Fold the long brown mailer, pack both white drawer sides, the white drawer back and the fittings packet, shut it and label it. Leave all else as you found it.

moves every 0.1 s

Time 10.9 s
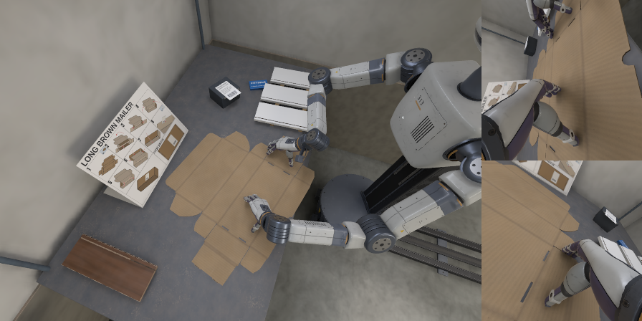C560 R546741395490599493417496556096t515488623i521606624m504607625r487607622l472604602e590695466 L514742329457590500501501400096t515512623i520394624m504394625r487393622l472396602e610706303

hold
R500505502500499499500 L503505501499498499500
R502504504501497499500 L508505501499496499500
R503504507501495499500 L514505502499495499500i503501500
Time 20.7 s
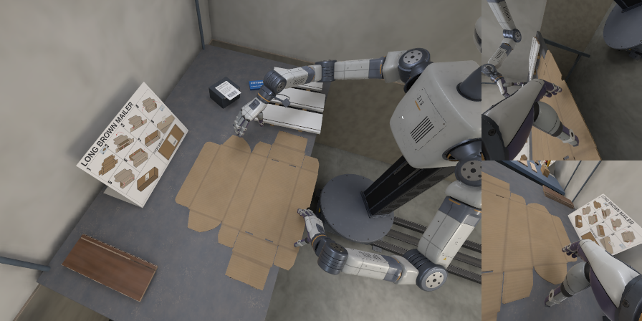C560 R513718420493599485419486443096t515488623i521606624m504607625r487607622l472604602e599696485 L558738314453587518464500407096t515512623i521396625m504394625r487393622l472396602e645715277

R511503533497488502500e520525504
R512502536496488503500e520523504
R513503537496489504500e521522504
R513504537497490505500e521520504
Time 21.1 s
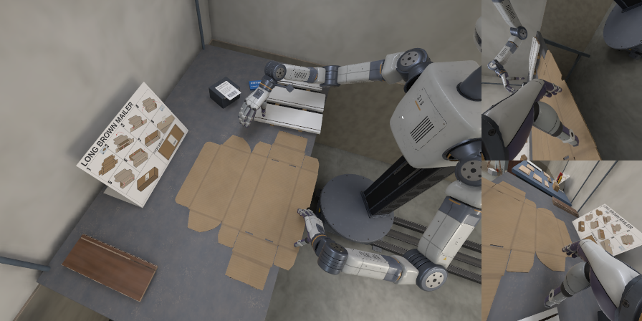C560 R518719435491597478430478432096t515488623i521606624m504607625r487607622l472604602e608706487 L558737314453587518464500407096t515512623i521396625m504394625r487393622l472396602e645715277

R513504536498491506500e519517504
R512504534498492507500e518514504
R511504532498494507500e517512504
R511504528498495506500e515510503
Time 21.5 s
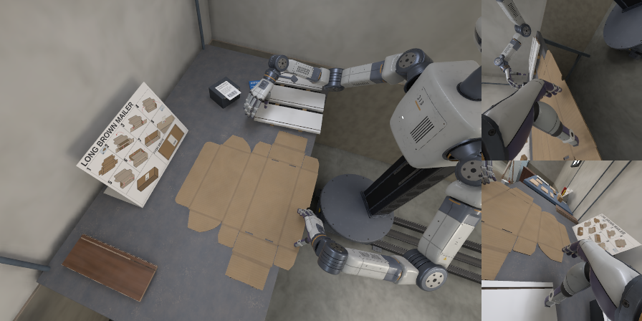C560 R523721448484595474440469426096t515488623i521606624m504607625r487607622l472604602e616713489 L558737314453587518464500407096t515512623i521396625m504394625r487393622l472396602e645715277

R509503523499496505500e512508502
R507502517500497504500e508505502
R505501512500498502500e505503502
hold
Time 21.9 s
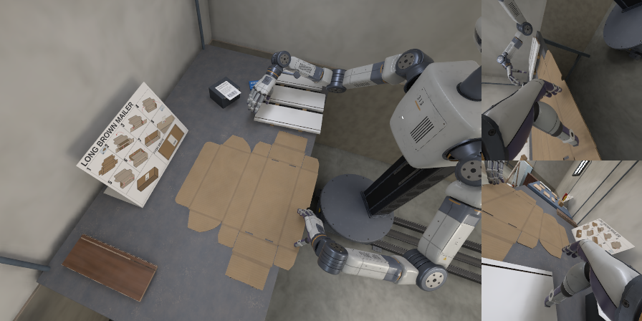C560 R526721455480594472445466424096t515488623i521606624m504607625r487607622l472604602e620716490 L558738314453587518464500407096t515512623i521396625m504394625r487393622l472396602e645715277

R500500502500500500500
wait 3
Rt503502501i500502499
Rt530521502i501510496m500507499r500502499
Rt555551491i503526485m500519495r499512496l498503498
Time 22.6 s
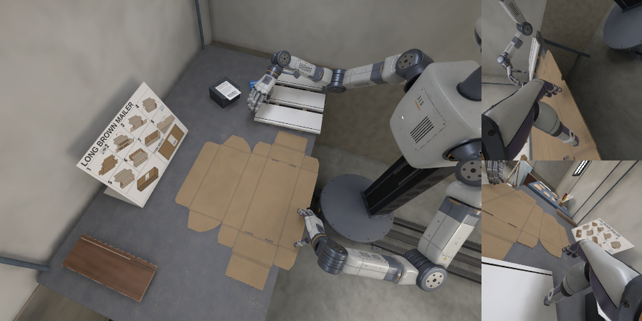C560 R526721455480594472445466424096t523492624i521607624m504608625r487607621l472604602e621716490 L558738314453587518464500407096t515512623i521396625m504394625r487393622l472396602e645715277

Rt555579471i505533477m500531490r497520491l494509493
Rt521589454i505528477m500537480r496532480l490515487
Rt487571459i503518483m500527482r496524482l490518483
Rt477540476i501508491l493511488
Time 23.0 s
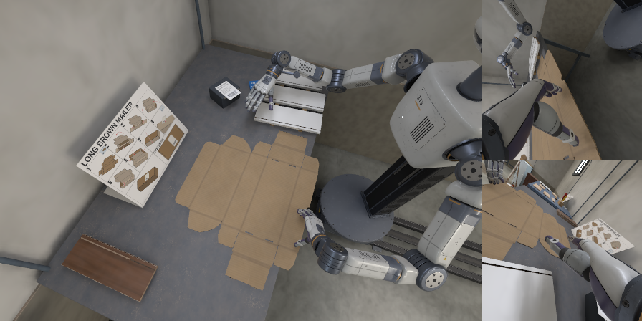C560 R526721455480594472445466424041t573588583i526640602m504649607r484638604l463617593e620716490 L558738314453587518464500407096t515512623i521396625m504394625r487393622l472396602e645715277

Rt485515491m501505495r499506493
Rt492504499i500501499l499502497
R501506499500501500500i500501499l500501498 L500503500
R503518497500502500500m500501499l500501499 L500509500
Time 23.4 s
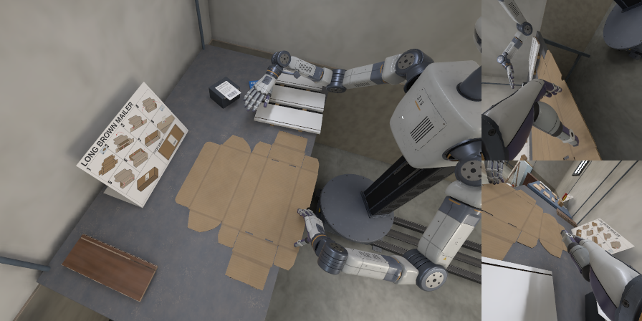C560 R526722455480594472445466424029t556604575i526642600m505654602r482644597l460623585e621716490 L558738314453587518464500407096t515512623i521396625m504394625r487393622l472396602e645715277

R504529494500503500500i500501498m500501498r500501500 L500512501
R504533493500504500500t500500499
R504533493500504500500 L500502500
R504532494500504500500i500501499m500501498 Li500498499
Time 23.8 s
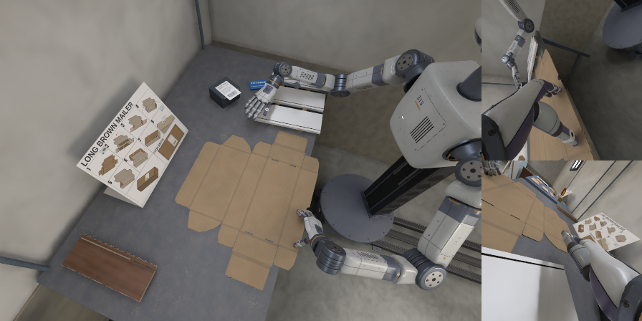C560 R527734452478594473441466427027t555604574i526640601m505652604r482645597l460623585e627721487 L558741314453587518464500407096t515512623i521396625m504394625r487393622l472396602e646716277

R503529494500503500500t501500500i500501499 L500502499
R502523497 L500506500i500497499
R500514499i501501498 L500509500
R500507500i501502497 L500511500i501496499
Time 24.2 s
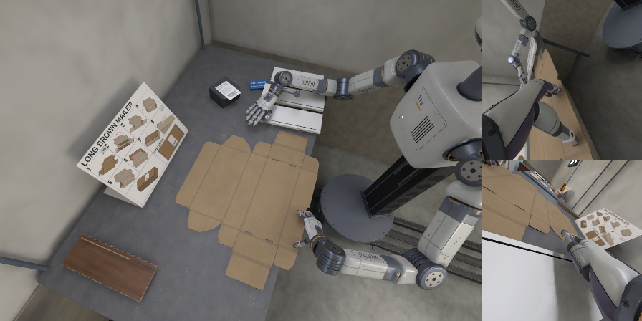C560 R528744451478594474439466429027t556604574i526641600m505651605r482645597l460623585e630725485 L558742314453586518464500407096t515512623i520395624m504394625r487393622l472396602e646716277

L500512501
L500513501
Ri500501499 L500512501
Lt501500500i502498499
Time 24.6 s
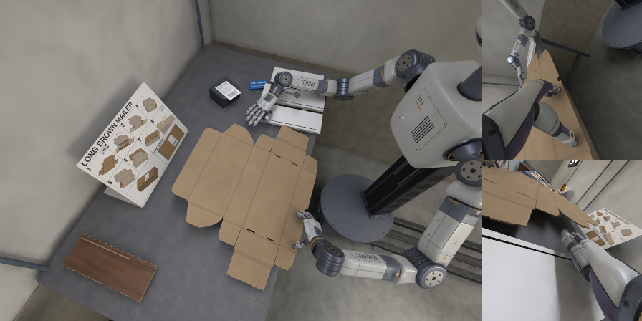C560 R528744451478594474439466429028t556604574i527643597m505651605r482645597l460623585e630725485 L558745314453586519464501407096t514512623i521394624m503394625r487393622l472396602e647717278

L499506501i501499500
Lm502499501
Lt501500500i499499500
Lm503499501
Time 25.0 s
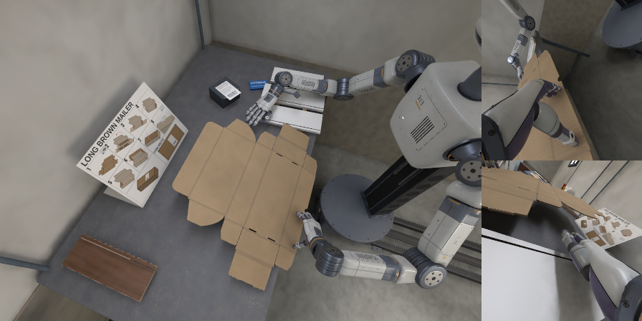C560 R528744451478594474439466429029t556604574i527644597m505651605r482645597l460623585e630725485 L558746314453586519464501407096t515513623i522393624m503394625r487393622l472396602e647717278

R499501500500501500500
Lt501500500
R499501500500500500500
Lm503499500
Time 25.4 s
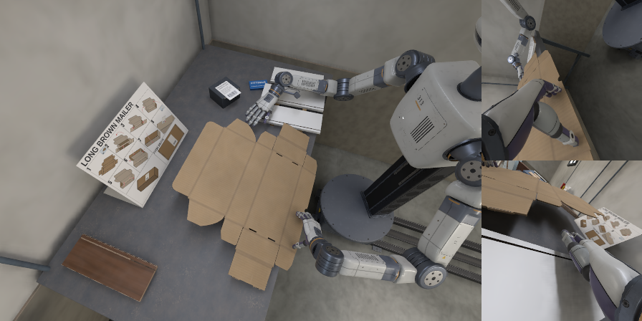C560 R528744451477594474438466429029t556604574i527644597m505651605r482645597l460623585e631725485 L558745314453586519464501407096t515513623i521396625m503394625r487393622l472396602e647717278

Lm503499500
Lt501499500m504499501
hold
hold
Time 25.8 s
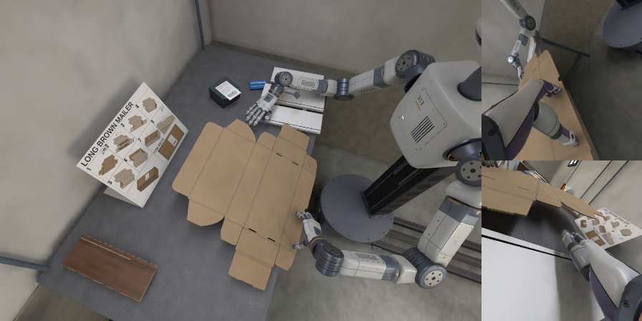C560 R528744451477594474439466429029t556604574i527644597m505651605r482645597l460623585e630725485 L558745314453586519464501407096t516512623i521396625m504393625r487393622l472396602e647717278

hold
Lt499500501
Lm502500501
hold
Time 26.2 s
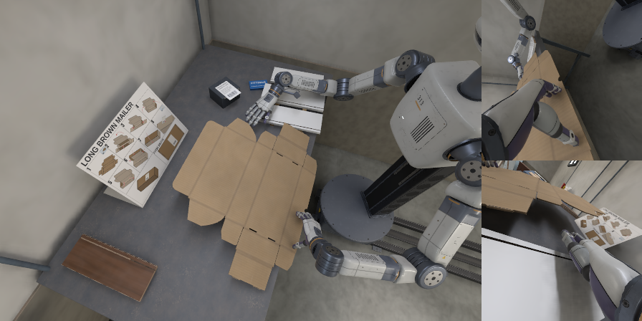C560 R528744451477594474439466429029t556604574i527644597m505651605r482645597l460623585e630725485 L558746314453586519464501407096t515512623i521396625m505393625r487393622l472396602e647717278

hold
R492504485500497500500
R484508470499494501500
R479510462499493501500 Lm501500500
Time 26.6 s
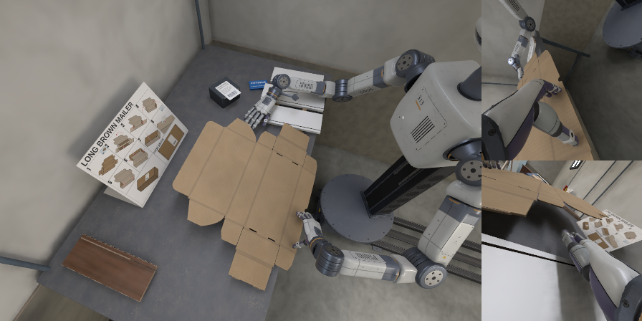C560 R525746445478594472442465427029t556604574i527644597m505651605r482645597l460623585e626725481 L558745314453586519464501407096t515512623i521396625m505394626r487393622l472396602e647717278

R480510463499493500500
R482508466499493500500
R483506469499493501500 Lt500501500
R483504470499493501500
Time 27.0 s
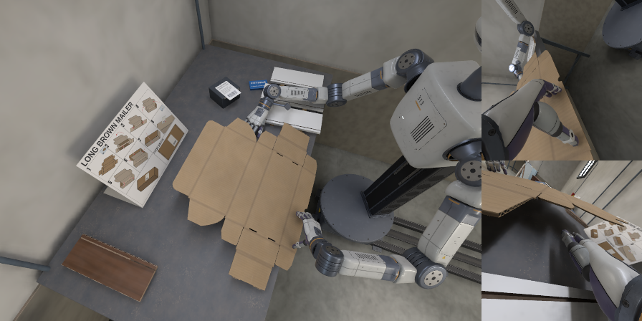C560 R518749431481593469450463422029t556604574i527644597m505651605r482645597l460623585e616723472 L558746314453586519464501407096t515512623i521396625m504393625r487393622l472396602e647717278

R484504470499493501500
R484505470499493501500
R484505471499493501500
R484505471499493501500 Lt501500500
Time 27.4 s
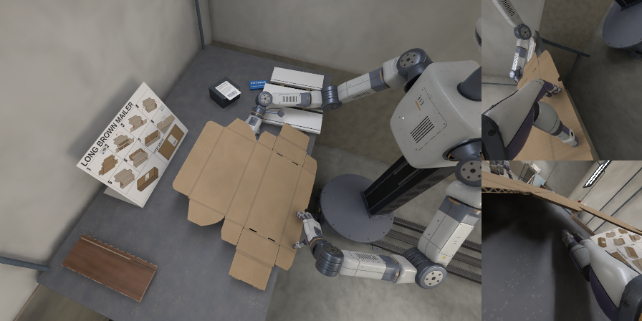C560 R511751418483592466459462417029t556604574i527644597m505651605r482645597l460623585e607718463 L558746314453586519464501407096t515513623i521396625m504393625r487393622l472396602e647717278

R486504473499493501500 L499502502
R491503482 L496487512500500503500
R496501493 L493472525503500507500m501500501e495505508
L488469539504501510500t499499500m499500500
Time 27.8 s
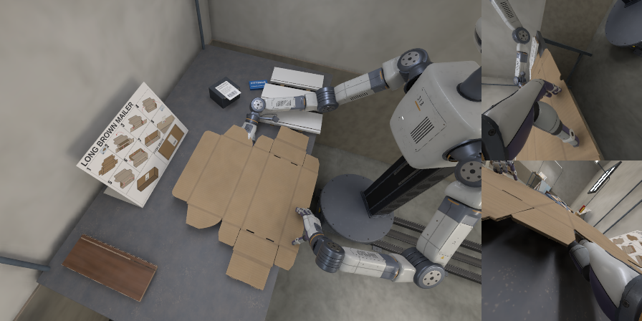C560 R507752410485592464464461415029t556604574i527644597m505651605r482645597l460623585e601713457 L557740319450584521463502407096t516513623i521396625m506394626r487393622l472396602e646718279

R500499501500500500500 L485477547504501510500
L485487551505501510500
L488494553505501510500
L492498555505501510500
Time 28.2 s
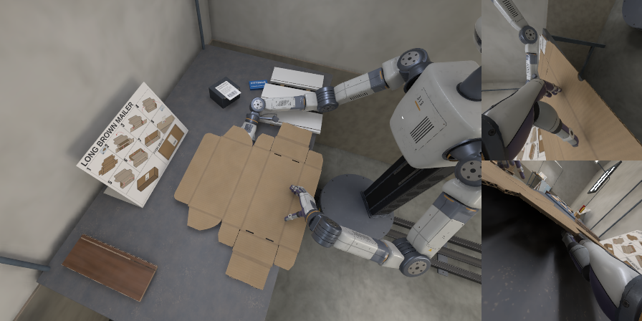C560 R507752410485592464464461415029t556604574i527644597m505651605r482645597l460623585e600713457 L551733340439574527462502408096t515512623i521396625m505394626r487393622l472396602e641723288

L494501555505501509500
L497510553506502509500
L499518546505502509500
L501520529503501506500
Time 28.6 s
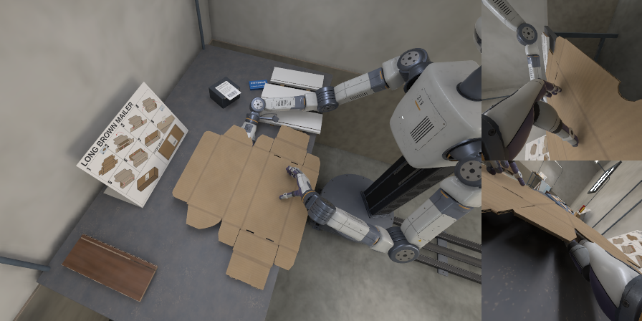C560 R507752411485592464464461415029t556604574i527644597m505651605r482645597l460623585e600713457 L549736362431564534459504409096t515512623i521396625m505394626r487393622l472396602e642729300

L500514511
L500512501i501498499m499500500e506505506
L500514500t503498501
L500516500t504497502i503497499
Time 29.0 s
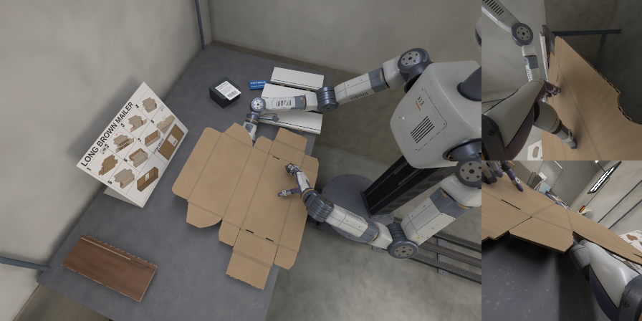C560 R508752411485592464464461415029t556604574i527644597m505651605r482645597l460623585e600713457 L549740365429561535459504409096t512514621i518396625m504394626r487393622l472396602e644731303

L500517500500500499500
Lt507496502i504496499
Lt509495502i507496499
L499512501t512495502i508496499
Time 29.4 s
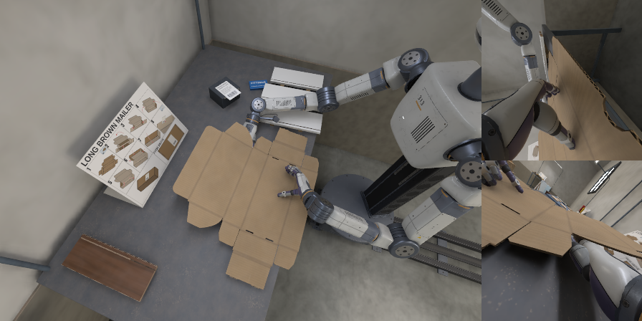C560 R508752410484592464464461415029t556604574i527644597m505651605r482645597l460623585e601713457 L549742364428560535460505409096t508514621i516395624m503394626r487393622l472396602e645732303

Lt513495502i509497499
R499498500 Lt513496502
R502495497498498500500 Lt512497501i510497499
R507491494497497501500 Lt516499501i509496499
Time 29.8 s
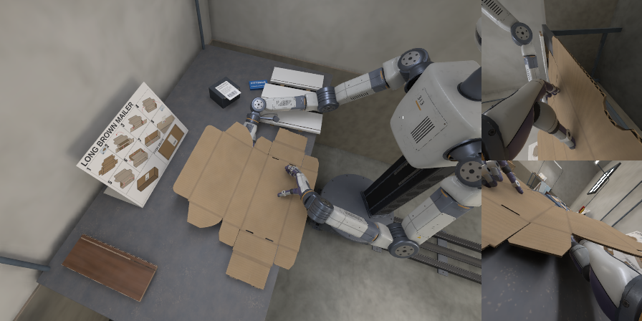C560 R508751410484591463465459415028t556604574i527644597m505651605r482645597l460623585e601714457 L549742364428560535459505409096t510513621i517395624m503394626r487393622l472396602e645732303

R515485492498497501500 Lt514501500
R522481490 Lt514502500i510496499
R528483488t503500498 Lt515502500i510496499
R530488487500499499500t507499497 Lt513501500
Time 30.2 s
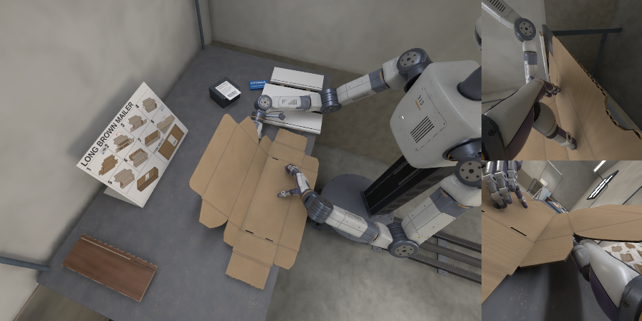C560 R515744407484591461467457416027t548605577i527644597m505651605r482645597l460623585e607719460 L548742365428560535459505409096t511515621i518395624m504394626r487393622l472396602e645732303

R527492489504496495500t510499497 Lt511500500i511496499
R522493494508492492500t511499497 Lt509499500i511496499
R520492498511490490500t511498497 Lt507499500i510499500
R521492500512489488500t511498497 Lt505498500i509500500
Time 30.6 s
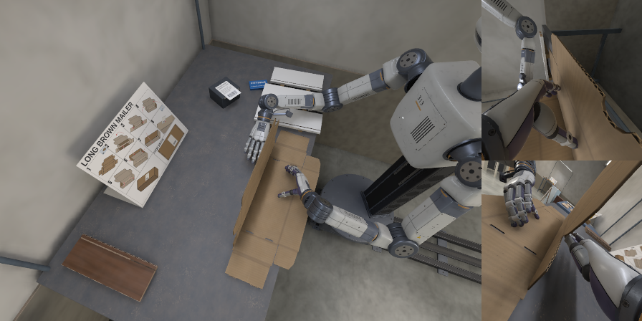C560 R525741405496595468471468410026t550606575i527644597m505651605r482645597l460623585e608719463 L549742365428560535459505409096t513515621i522391623m504394626r487393622l472396602e645732303

R523491500512489488500t512496497 Lt503498501i509501501
R525492499512489488500t513495498 Lt504498501
R525494498512489488500t512495499 Lt505497501i508503501
R523495498512489488500 Lt506497501
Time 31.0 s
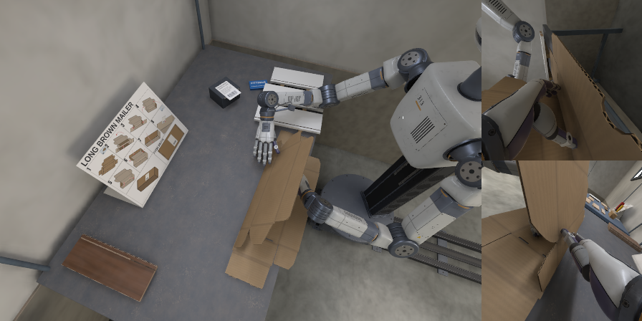C560 R536737405516598485481488403029t559604572i527644597m505651605r482645597l460623585e603714463 L549742365429560535460506409096t512515621i522391623m504394626r487393622l472396602e645732303

R520496497511490489500t504498501 Lt506496502i508504502
R516499497510492490500 Lt506495502i508505502
R516511496506494494500t496501502
R515521495t493502501i504499501m501502497 Lt506494502i507505502
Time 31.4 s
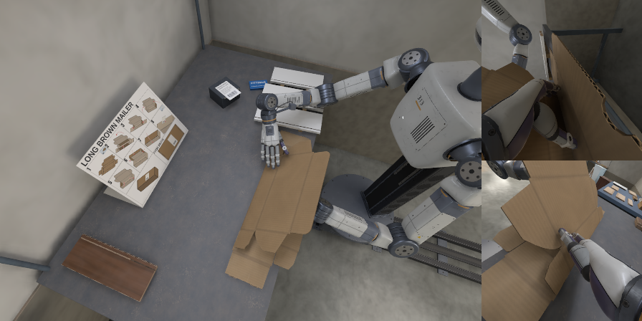C560 R544736404529596499490502401032t562602573i523645595m501652604r482645597l460623585e599711461 L549742365428560535460506409096t512515621i522392623m504394626r487393622l472396602e645732303

R512521496501498499500m504502497 Li507506502
Rm505500500 Lt506495502
R505513495i505496505m505500499 Lt507496502i507506502
Ri506495506m506500500
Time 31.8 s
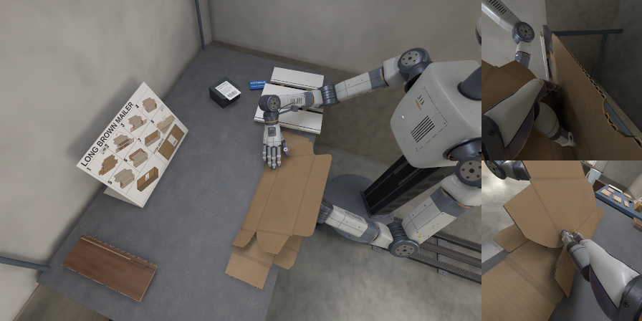C560 R545738404528596494487498401033t556604574i522647592m499655600r482645597l460623585e603714462 L549742365429560536459506409096t512511622i522393624m504394626r487393622l472396602e645732303

Rm506499500
Ri507494507m507499500 Li506507502
Rm508499500
R500503497i508494507m508499500 Lt507497501
R494492499i508494507m509500498 Li506507503
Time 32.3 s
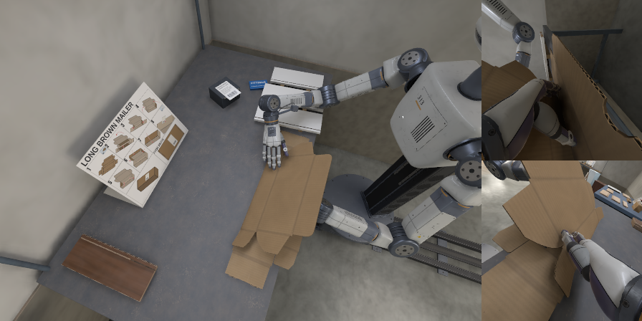C560 R545738404529596494487498401032t556604574i524646593m501654601r482645597l460623585e602714462 L549742365429560536459506409096t512511623i522393623m504394626r487393622l472396602e645732303

R489490501504496501500i509493508m510501497 Li506508503
R486496502499501506500i508493507m509503494
R482505504494505509500i506495505m500503495 Lt507497501i506509503
R478509504490508511500m495502497 Lt507496501
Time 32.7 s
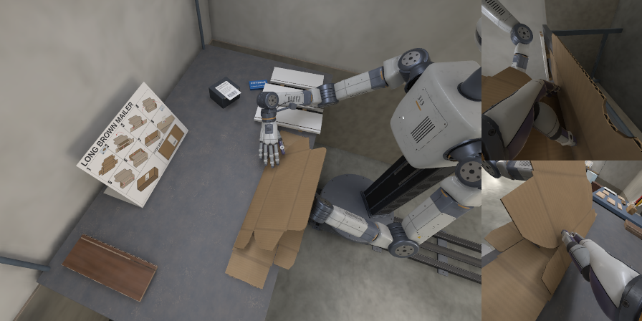C560 R540735404522597491485494401028t556604574i533640600m510654602r482645597l460623585e601712462 L549742365429560536459506409096t512511623i521393624m504394626r487393622l472396602e645732303

R475512504489509512500i499498503
R474513502489510513500i498499501m496502498 Li505509503
R474513501489510512500i496502498m498502498 Lt507495501
R476513500489510512500t500500501i495504495m499502497 Lt507496501i505510503
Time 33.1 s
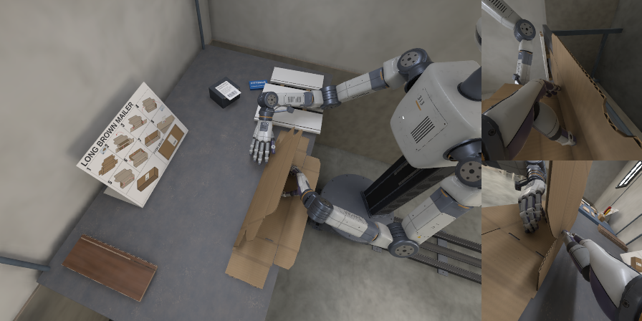C560 R529739405504596473474475407028t555604574i531639602m504654602r482645597l460623585e606717463 L549742365428560535459506409096t512510623i521393624m504394626r487393622l472396602e645732303

R478512501489510512500i496505495m500502498 Lt507498500i505510503
R479512501490509511500t499499502m500500499 Li505510503
R475514503494507508500t497500503m500499501
R471512507t499500501m500498502 Lt507498501i505510503
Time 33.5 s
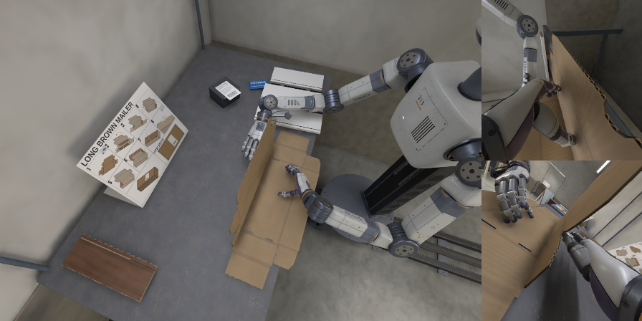C560 R520743405486591460468458415030t556604574i527644597m504654601r482645597l460623585e609721461 L549742365429560536459506409096t511509622i521393624m504394626r487393622l472396602e645732303

R481507520
R499499535 Li505511503
R513494547t501500500 L498507498t508498501
R517492550501501499500 L498503498
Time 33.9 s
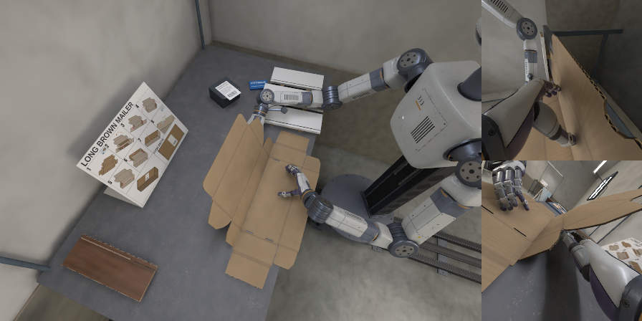C560 R518743418484590460468457415030t556604575i527644597m504653602r482645597l460623585e609719467 L549742365429560536459506409096t512510622i521394624m504394626r487393622l472396602e645732303

R517492548503502498500t499500500 L498499498
R517492546505503497500t497501500 L499496497
R521490544507504496500 L496491492497497496500i502509502
R527487539507505496500t496502500 L491486486494493491500t501500501i501507502
